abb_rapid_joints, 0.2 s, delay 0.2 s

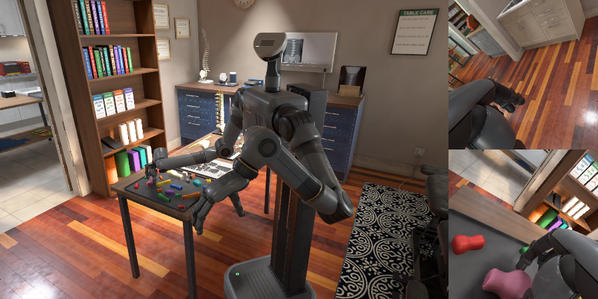R joints 13 12 9 67 -27 -63 70, 554 -489 32, 2 -4 -100, 39 -92 4, 22, tips 17 19 124, 26 73 125, 6 44 75, -13 40 66. L joints -7 48 37 133 60 -99 11, 422 455 399, 0 0 -100, -100 0 0, 96, tips 17 13 122, 29 -106 123, 6 -107 125, -18 -107 121. Torso joints 728. Base. Camera 586 1006 833, -28 -87 -39, -95 31 -1
T_ROB_R: MoveAbsJ [13.1,11.9,9.3,67.0,-26.8,-63.2,69.7], vmax, fine, tool0;
T_ROB_R: g_MoveTo 22.3;
T_ROB_R: Set_thumb [17.0,19.3,123.8];
T_ROB_R: Set_index [25.9,72.5,124.9];
T_ROB_R: Set_middle [5.6,43.7,74.5];
T_ROB_R: Set_ring [-13.1,40.2,66.4];
T_ROB_L: MoveAbsJ [-7.0,48.3,37.2,133.0,60.5,-99.1,11.4], vmax, fine, tool0;
T_ROB_L: g_MoveTo 96.0;
T_ROB_L: Set_thumb [16.9,12.7,122.0];
T_ROB_L: Set_index [29.1,-106.0,123.5];
T_ROB_L: Set_middle [5.6,-106.9,124.6];
T_ROB_L: Set_ring [-18.0,-107.0,121.0];
Set_torso [727.6];
Set_base [0.0,0.0,0.0];

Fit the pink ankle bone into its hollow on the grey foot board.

T_ROB_R: MoveAbsJ [13.1,11.9,9.3,67.1,-26.8,-63.2,69.7], vmax, fine, tool0;
T_ROB_R: g_MoveTo 4.4;
T_ROB_R: Set_thumb [18.4,38.6,119.8];
T_ROB_R: Set_index [23.9,53.7,119.8];
T_ROB_R: Set_middle [5.6,43.7,71.5];
T_ROB_R: Set_ring [-13.1,40.2,63.4];
Set_base [-0.3,0.0,0.0];
